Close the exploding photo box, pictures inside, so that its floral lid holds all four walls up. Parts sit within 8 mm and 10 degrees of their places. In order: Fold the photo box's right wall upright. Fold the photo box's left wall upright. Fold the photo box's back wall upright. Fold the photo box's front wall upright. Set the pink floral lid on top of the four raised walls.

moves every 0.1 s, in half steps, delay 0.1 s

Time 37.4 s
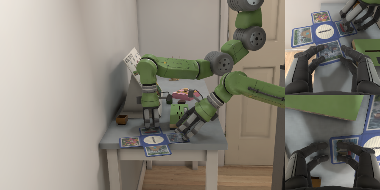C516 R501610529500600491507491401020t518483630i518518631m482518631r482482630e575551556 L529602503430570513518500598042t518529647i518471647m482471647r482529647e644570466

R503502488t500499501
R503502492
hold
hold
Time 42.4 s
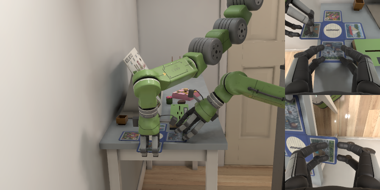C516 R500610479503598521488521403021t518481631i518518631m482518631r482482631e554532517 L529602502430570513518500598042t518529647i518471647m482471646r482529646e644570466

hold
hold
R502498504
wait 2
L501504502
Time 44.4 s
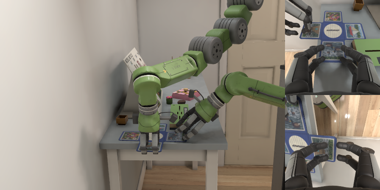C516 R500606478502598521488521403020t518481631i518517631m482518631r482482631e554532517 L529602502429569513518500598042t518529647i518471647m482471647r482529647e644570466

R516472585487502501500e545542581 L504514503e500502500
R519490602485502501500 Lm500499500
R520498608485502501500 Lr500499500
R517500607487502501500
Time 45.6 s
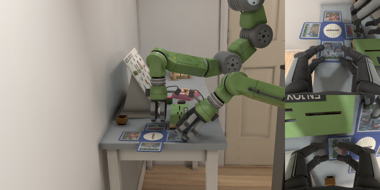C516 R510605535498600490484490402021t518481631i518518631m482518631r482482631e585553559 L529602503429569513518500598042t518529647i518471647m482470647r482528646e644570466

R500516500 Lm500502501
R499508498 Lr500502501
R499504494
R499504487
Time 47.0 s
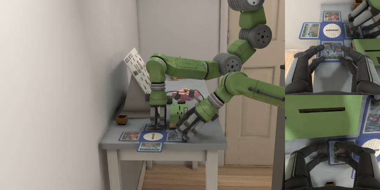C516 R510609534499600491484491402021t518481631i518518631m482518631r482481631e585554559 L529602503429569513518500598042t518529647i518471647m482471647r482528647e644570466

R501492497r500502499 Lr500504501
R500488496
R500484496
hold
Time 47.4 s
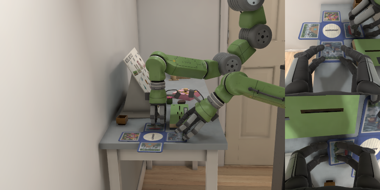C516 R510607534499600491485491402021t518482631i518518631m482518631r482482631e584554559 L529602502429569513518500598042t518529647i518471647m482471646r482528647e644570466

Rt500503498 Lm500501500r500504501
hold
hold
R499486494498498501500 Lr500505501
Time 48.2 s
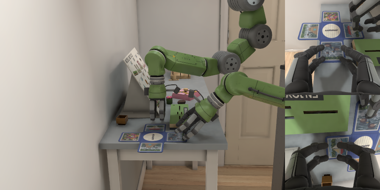C516 R509601531498599490486490401018t518484630i518518631m482518631r482482630e583552558 L529602502429569513518500598042t518529647i518471647m482472646r482529646e644570466

R498466477t500498501
R498470472496500500500
R497472470e491484491 Le502502499
R498482481 Lm500498501
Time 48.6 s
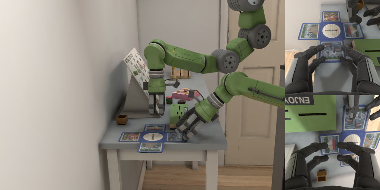C516 R508594526498599487486487402020t518482630i518518631m482518631r482482630e581550557 L529602502429569513518500598042t518529647i518471647m482472646r482529646e644570466

hold
hold
Lm500497501
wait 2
R500500500 Lm500497501
R499500498
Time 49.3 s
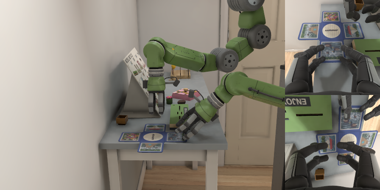C516 R508593524498599486486486402020t518482630i518518631m482518631r482482630e580548556 L529602502429569513518500598042t518529647i518471647m482472646r482529646e644570466

Lm500496501
hold
hold
R492512521503498501500 L500496500t500505500i500495500m500490501r500511501
R486524540504498500500 L496480502t500507500i500493500m500487501r500514501
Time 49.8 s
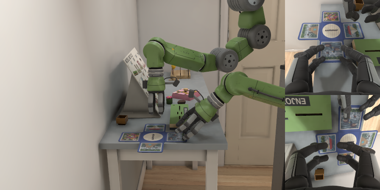C516 R508593524498599486486486402020t518482630i518518631m482518631r482482630e580548556 L529602502429569513518500598042t518529647i518471647m482472646r482529646e644570466

R488524535504500500500 L493468503m500489500r500511500
R493516523504500500500 L495470503501500502500m500498499r500501499
R498512519 L489484501501496513500m500502499r500496499
R499514516 L478498501503494525500
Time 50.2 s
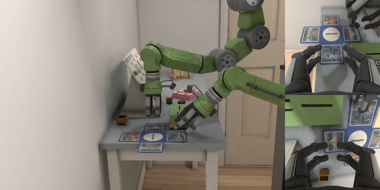C516 R505598531499599489487489401020t518482630i518518631m482518631r482482630e579549557 L528597503430570513518500598054t518535647i518465647m482460647r482541647e642570467

R501518511 L473504504505492529500m500502500
R500520509 L473504504505494529500
R500522509 L486510502502496519500
R503522507 L498516501
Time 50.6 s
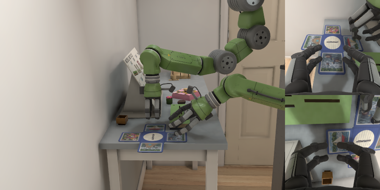C516 R504602534499599490487490401020t518482630i518518631m482518631r482482630e579550558 L522597503417555511513500599055t518536647i518464647m482463647r482537646e644570466

R503520505 L503518501
R504522503 L504516500
R503522501 L506514499
R502520499 L506512499
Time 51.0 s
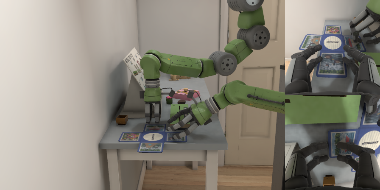C516 R504607535499599490487490401020t518482630i518518631m482518631r482482630e580552558 L521601503415552510512500599055t518536647i518464647m482464647r482537646e645570465

R502512499 L504510500
R503506501 L504510500
R503504501502500499500 Lm500501500
Rt500499501r500500501
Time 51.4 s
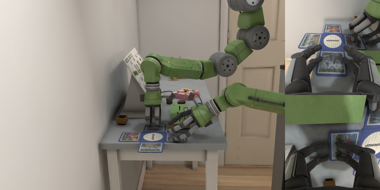C516 R504610535498599490487490401019t518483630i518518631m482518631r482482630e580553558 L522602504415551510512500599055t518536647i518464647m482463647r482536646e645570465

R502504499
hold
Lm500502500
Rt500498502
Rr500500502 Lr500500501
R501504493
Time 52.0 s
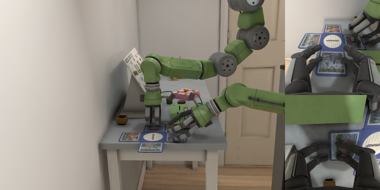C516 R504610535499600491487491401019t518483630i518518631m482518631r482482630e580553558 L522602504415551510512500599055t518536647i518464647m482463646r482536646e645570465

R503504488
R502506486 Lm500503500
R502506486r500500501
hold
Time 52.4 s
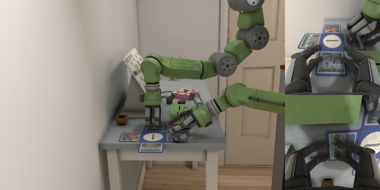C516 R504609533498600491487491401022t518480631i518518631m482518631r482481631e579553558 L522602504415551510512500599055t518536647i518464647m482463647r482535647e645570465

hold
Rt500502500 Lm500503500r500502500
Rr500502500
Lr500503500
Rt500503500
Rr500502500
Rt500504500 Lr500503500
R502506495r500503499
R500502496497496499500t500504500 Lr500504500
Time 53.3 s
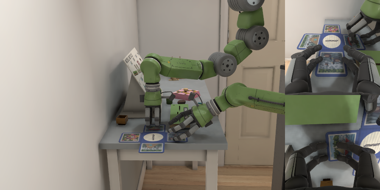C516 R504609533499600491487491401022t518480631i518518631m482518631r482481631e579553557 L522602504415551510512500599055t518536647i518464647m482464647r482535646e645570465

R500500496498494501500t500504500
R500496496
R500494496t500504499
R500490496496500500500 Lm500501501
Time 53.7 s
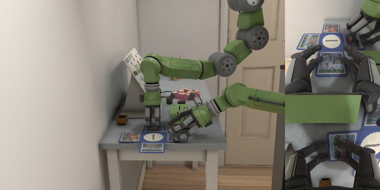C516 R504609533499600491490491401020t518482632i518518631m482518631r482482631e579553557 L522602503415551510512500599055t518536647i518464647m482465646r482535646e645570465

R501484497491500500500 Lr500504501
R503482496487500501500t500503498 Lr500505501
R503482496487500501500r500501499
R502482495487500501500t500503498r500500499 Lm500501500
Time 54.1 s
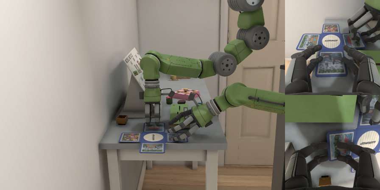C516 R504606532498599484491484402019t518483631i518518631m482518631r482483631e580552558 L522602503415551510512500599055t518536647i518464647m482464647r482535646e645570465

R502486495489500501500t500502498
R501490497
R501494497496500500500t500501499r500499501
Lr500505501
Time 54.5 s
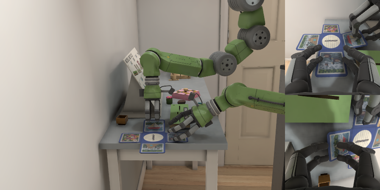C516 R504603532498598478491478403018t518484630i518518631m482518631r482483630e580552559 L522602503415551510512500599055t518536647i518464647m482464647r482535646e645570465

hold
Rt501500500
hold
Lm500501500
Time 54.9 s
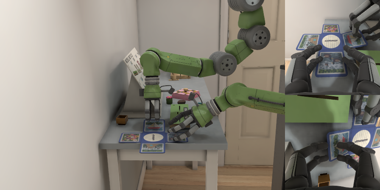C516 R504603532498597477491477403019t519483630i518518631m482518631r482482631e580552559 L522602503415551510512500599055t518536647i518464647m482465647r482536647e645570465

R503496496500498500500 Lm500500499
R502492495500496500500 Lm500500499r500506501
R501490493t499500500 Lm500500499
R501488493 Lm500500501
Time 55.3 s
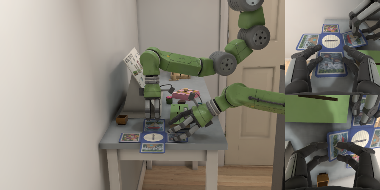C516 R504602531498597477492477403020t519482630i518518631m482518631r482482631e580552559 L522602504415551510512500599055t518536647i518464647m482464646r482535647e645570465

R503486492 Lm500500501
R502486490
R499486489r500501499
R499486489
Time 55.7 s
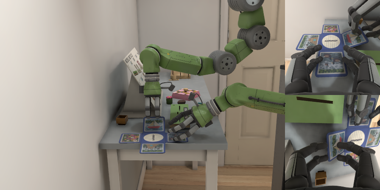C516 R504599529498597477492477403020t518482630i518518631m482518631r482481631e579551559 L522602503415551510512500599055t518536647i518464647m482465646r482536647e645570465

R501486488t500501501
R500486487
R500488487 Lr500507500
R499490485 Lm500499501
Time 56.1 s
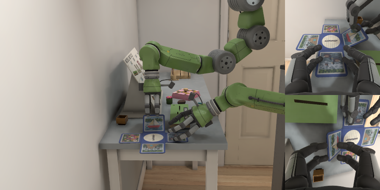C516 R504596527498597477492477403020t518482631i518518631m482518631r482482630e578550558 L522602503415551510512500599055t518536647i518464647m482465647r482535647e645570465

R499490485
R499490485r500501500
R499492483 Lm500499500
R500494482 Lr500503501
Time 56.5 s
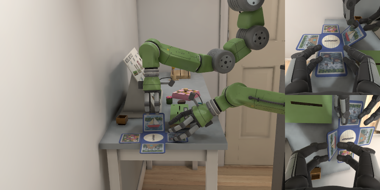C516 R503593524498597477493477403020t518482630i518518631m482518631r482482630e577549557 L522602504415551510512500599055t518536647i518464647m482464647r482538646e645570465

R501494484r500500501
R500496487500500500500 L502510499r500502501
R498498492
R500498496t500499500 Lr500502501
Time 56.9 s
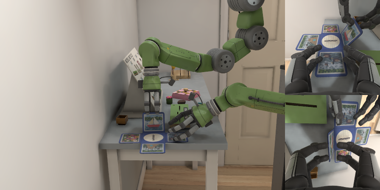C516 R503592521498597478493477403019t518483631i518518631m482518631r482482631e576548556 L522602504415551510512500599055t518536647i518464647m482464647r482538647e645570465

Lr500501500
hold
R500500500 Lr500500501
Lr500500501
R501500497
R499502487 Lr500499500
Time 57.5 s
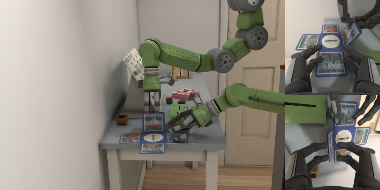C516 R503592520498597477493477403020t518482631i518518631m482518631r482482631e576548556 L522602504415551511512500599055t518536647i518464647m482464647r482538647e645570465

R497504475502500499500r500500499
R497504466 Lr500499500
R497502461
R497502461 Lr500498500
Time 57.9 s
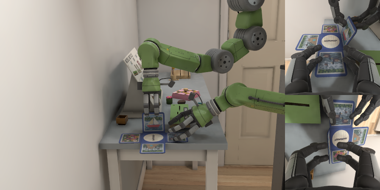C516 R503593516499598478492478403020t518482631i518518631m482518631r482482630e574548554 L522602504415551511512500599055t518536647i518464647m482463646r482538647e645570465

R499504461
R500508462 Lm500500501
R500510462 Lr500497500
R502518462
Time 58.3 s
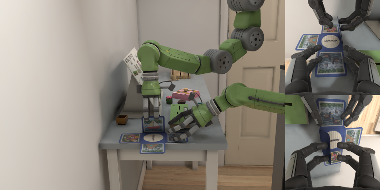C516 R502594507499598478492478403020t518482631i518518631m482518631r482482630e572548550 L522602504415551510512500599055t518536647i518464647m482463647r482538647e645570465

R501524464501500502500 Lm500501500
R502532471 Lr500496500
R501538479
R502540486
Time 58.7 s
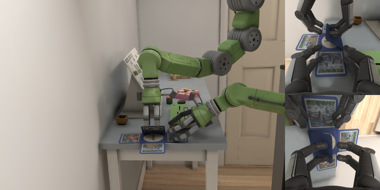C516 R502599499498598479493479402020t518482631i518518631m482518631r482482630e571550547 L522602504415551510512500599055t518536647i518464647m482464647r482538647e645570465

R500536491500500500500
R500522496 Lr500495500
R499508498
R502504499
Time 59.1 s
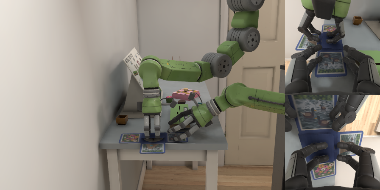C516 R502606497499598479493479402020t518482631i518518631m482518631r482482630e570551546 L522602504415551510512500599055t518536647i518464647m482463647r482537647e645570465

Lr500495500
Lm500502500r500495500
hold
Rr500500501 Lr500495500
Lr500494500
hold
Rt500500501
Lm500503500
Rr500499501
R501496502 Lr500495499
R501470511e503486505 Le502500499
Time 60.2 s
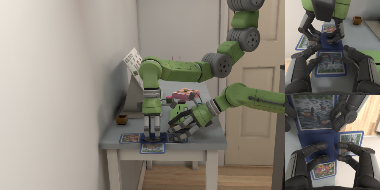C516 R502606497498598479493479402020t518482631i518518631m482518631r482482631e571551546 L522602504415551511512500599055t518536647i518464647m482463647r482536647e645570465

R499446522
R502442537503500501500 Lm500503501
R502452546506500499500r500500499
R501470550508500498500t500500499
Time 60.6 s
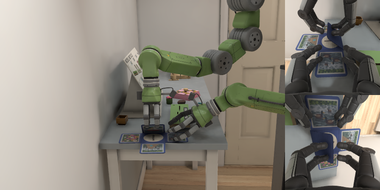C516 R502596503498598480493480402020t518482631i518518631m482518631r482482631e571548548 L522602504415551510512500599055t518536647i518464647m482464647r482535646e645570465

R502488552508500498500
R506498555508500498500 Lr500499500
R509504551508500498500
R506504532
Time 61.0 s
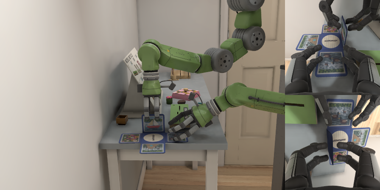C516 R503594515499599486493486401020t518482630i518518631m482518631r482482630e573547551 L522602504415551510512500599055t518536647i518464647m482464647r482534646e645570465

R502498514 Lr500500501
R501488502 Lm500502500r500501500
R500476496
R499464494
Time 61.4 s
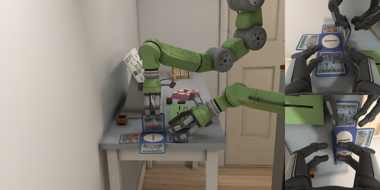C516 R504592517499599487493487401020t518482630i518518631m482518631r482482630e574547553 L522602504415551510512500599055t518536647i518464647m482464647r482534646e645570465

R499460489503500501500 Lr500502501
R499474465515500499500 Lm500502500
R497492442527500496500 Lr500502501
R494498432531500496500 Lr500503501
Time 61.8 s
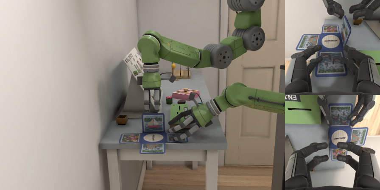C516 R503586512500600495492495400020t518482630i518518631m482518631r482482630e572543549 L522602504415551510512500599055t518536647i518464647m482464647r482533646e645570465

R496500431530500499500 Lr500504501
R497504428530500499500
R497510424526500499500 Lr500504501
R496520422515500499500 Lm500501500
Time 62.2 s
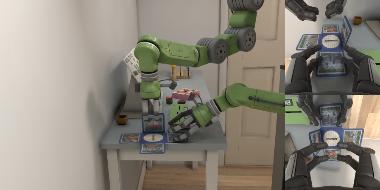C516 R502587497502598519493519402020t518482630i518518631m482518631r482482630e563535534 L522602503415551510512500599055t518536647i518464647m482465647r482534647e645570465

R496534422 Lr500505501
R496548425
R497556433
R497570451 Lm500500499r500506500
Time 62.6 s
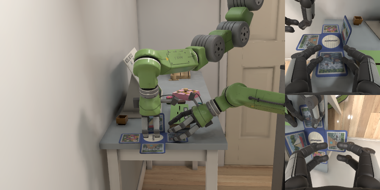C516 R501595480503597524493525403020t518482630i518518631m482518631r482482630e556530519 L522602503415551510512500599055t518536647i518464647m482465647r482534647e645570465

R497576470
R499558487496500502500
R498534496 Lm500499500r500506501
R500516500
